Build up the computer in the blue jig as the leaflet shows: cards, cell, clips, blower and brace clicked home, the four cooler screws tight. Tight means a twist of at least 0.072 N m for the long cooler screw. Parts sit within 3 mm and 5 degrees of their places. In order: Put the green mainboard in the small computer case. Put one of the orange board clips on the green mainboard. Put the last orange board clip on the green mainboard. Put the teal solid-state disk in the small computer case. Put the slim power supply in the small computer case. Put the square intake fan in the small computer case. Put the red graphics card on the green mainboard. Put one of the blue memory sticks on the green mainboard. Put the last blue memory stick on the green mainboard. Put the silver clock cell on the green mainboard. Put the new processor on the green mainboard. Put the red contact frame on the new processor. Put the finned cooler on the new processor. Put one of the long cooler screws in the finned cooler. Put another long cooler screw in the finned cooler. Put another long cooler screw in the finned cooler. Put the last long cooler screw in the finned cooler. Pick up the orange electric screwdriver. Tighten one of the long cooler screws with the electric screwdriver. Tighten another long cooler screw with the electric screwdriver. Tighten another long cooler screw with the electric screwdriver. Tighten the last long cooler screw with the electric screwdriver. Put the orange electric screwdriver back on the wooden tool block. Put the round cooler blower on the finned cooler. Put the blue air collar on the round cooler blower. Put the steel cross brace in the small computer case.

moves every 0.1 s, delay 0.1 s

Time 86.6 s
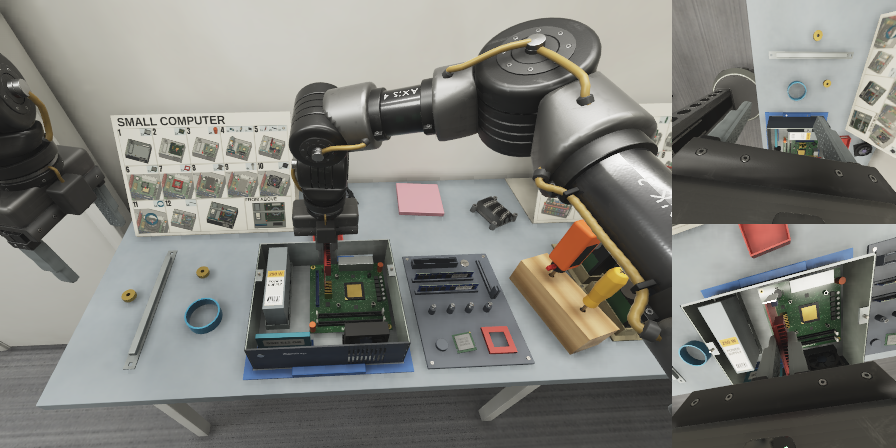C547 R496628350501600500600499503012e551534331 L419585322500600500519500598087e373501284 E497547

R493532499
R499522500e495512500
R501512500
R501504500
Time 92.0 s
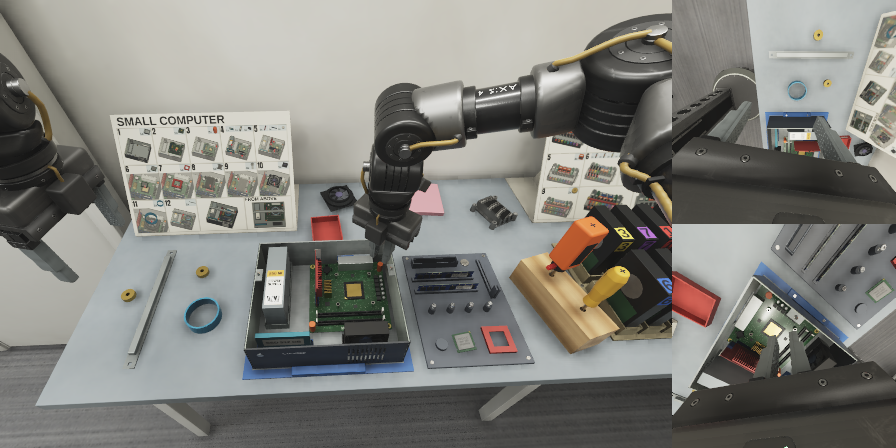C547 R530627349500600500572500431016e583534331 L419585322500600500519500598087e373501284 E497547

R554510500500534499500
R552513500500533499500
R551516500500532500500e543512486
R546521500500529500500e536513487
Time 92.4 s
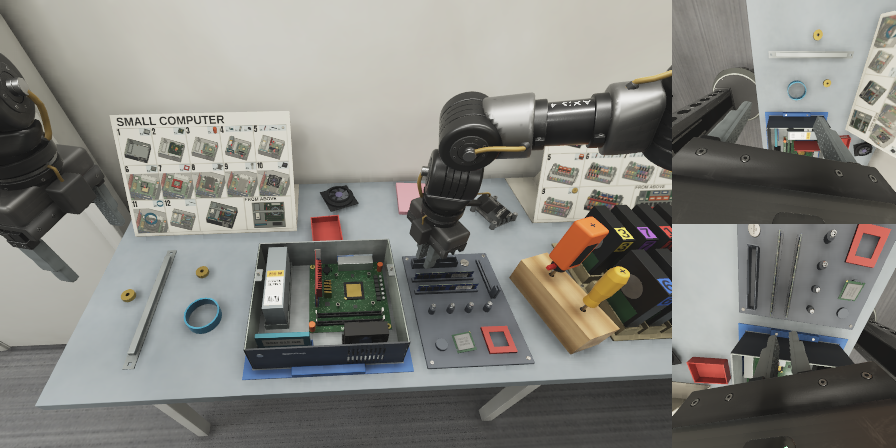C547 R552632349500600500531500405016e602539325 L419585322500600500519500598087e372501284 E497547

R540525499500525500500
R526528500500517500500
R514528500500509500500
R505520500
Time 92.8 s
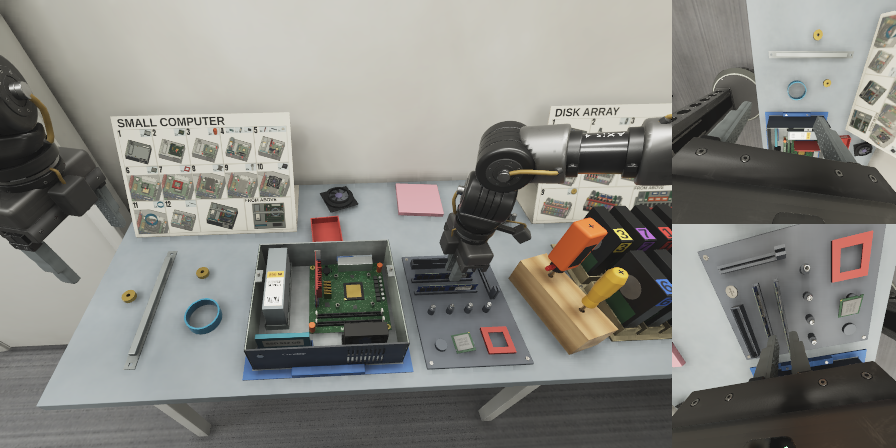C547 R564643349500600500505500400016e610546322 L419586322500600500519500598087e372502285 E497547

R501512500
hold
R499501499500500500500
hold
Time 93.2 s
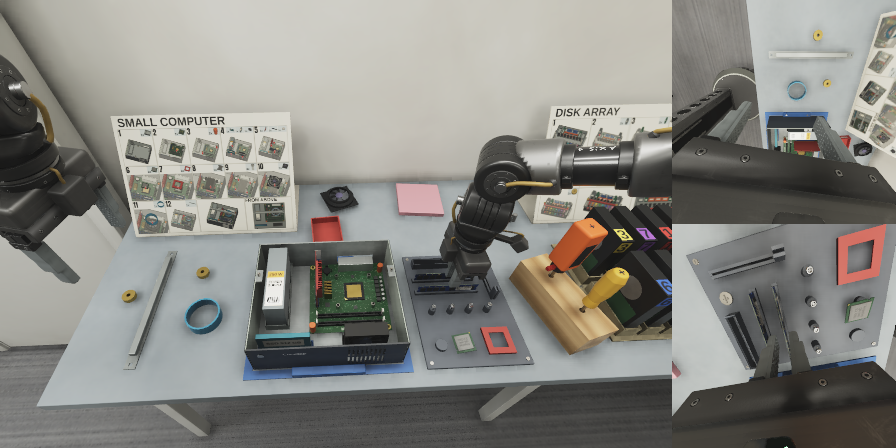C547 R565647349500600500504500400016e611550322 L419586322500600500519500598087e372502285 E497547

R500500500
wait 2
R500503500
R500507500
R499513500
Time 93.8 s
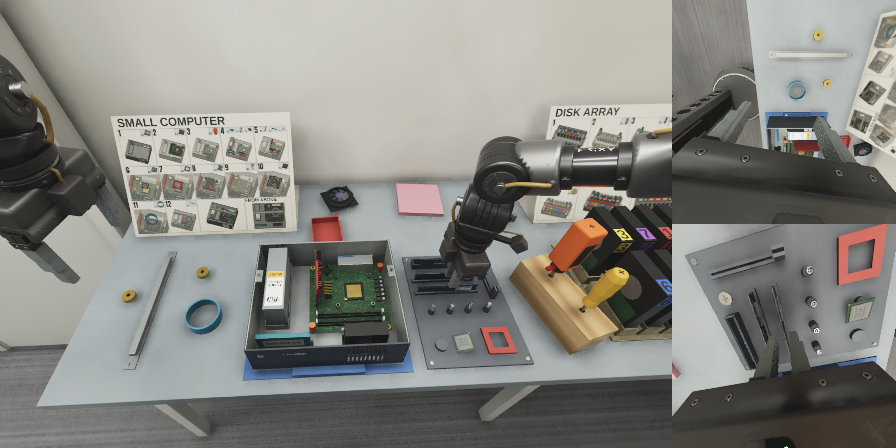C547 R565649349500600500504500400016e611551322 L419586322500600500519500598087e373502285 E497547

R499516500
R500514500
R500509500
R500505500
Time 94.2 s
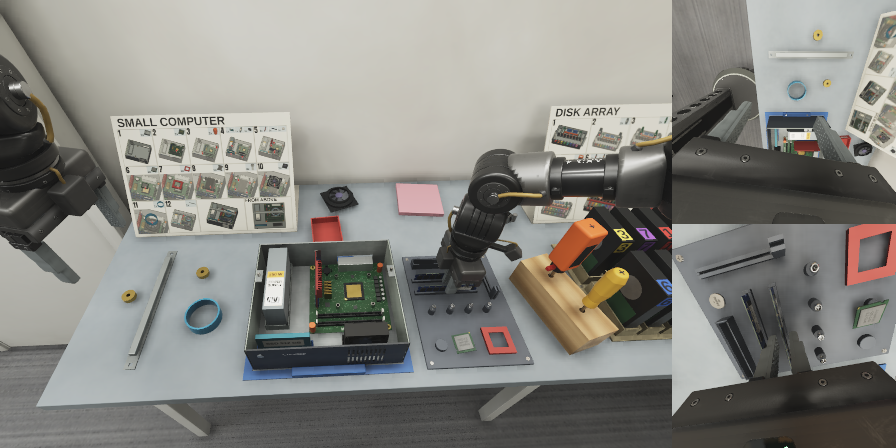C547 R564654349500600500504500400016e610554322 L419586322500600500519500598087e372502284 E497547

hold
hold
R500499500500500500484
hold
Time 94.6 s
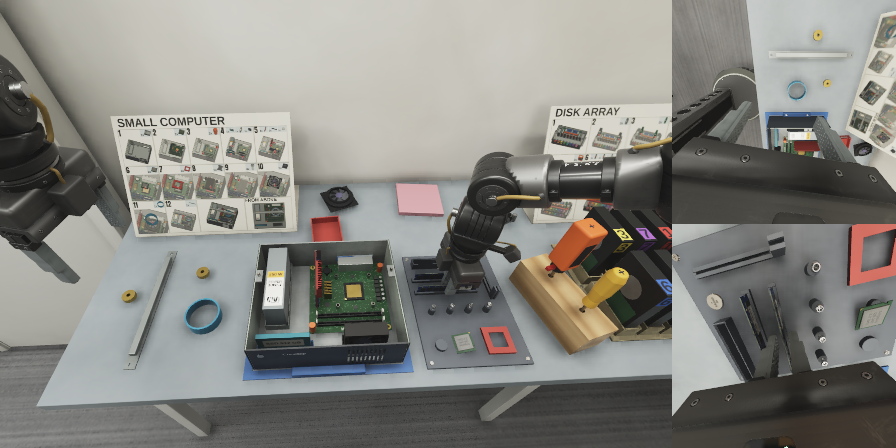C547 R564655349500600500504500400011e610555322 L419586322500600500519500598087e372502284 E497547

hold
hold
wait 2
R500497500
R499492500
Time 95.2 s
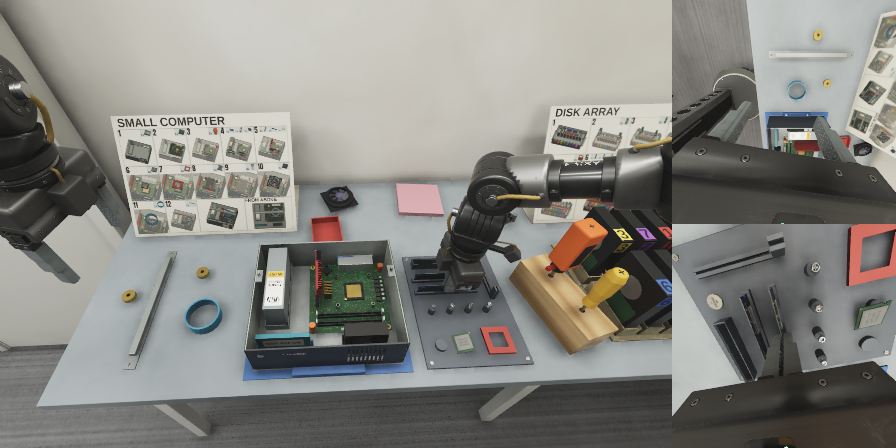C547 R564655349500600500504500400002e610555322 L419586322500600500519500598087e372502284 E497547

R499480500
R497468499e502477500 Le500500499
R493457497
R487453495
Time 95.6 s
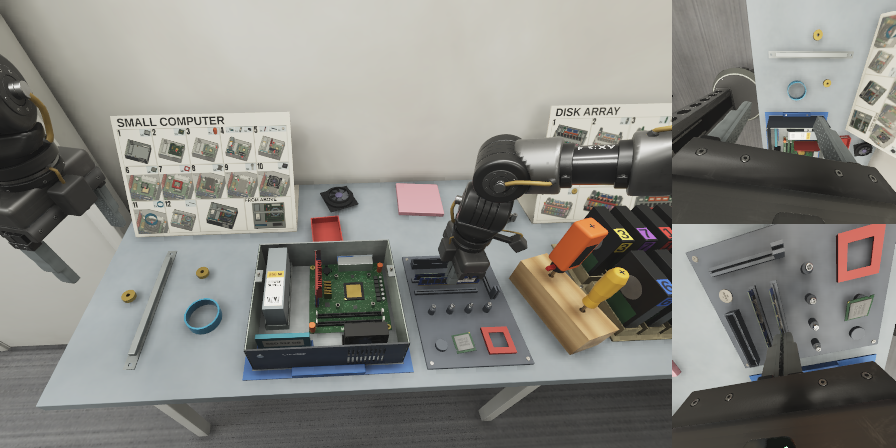C547 R563645349500600500504500400002e610549322 L419586322500600500519500598087e372501284 E497547

R479455494e488464503
R472461493e478465506
R464471490e473474508
R457482487e468484510
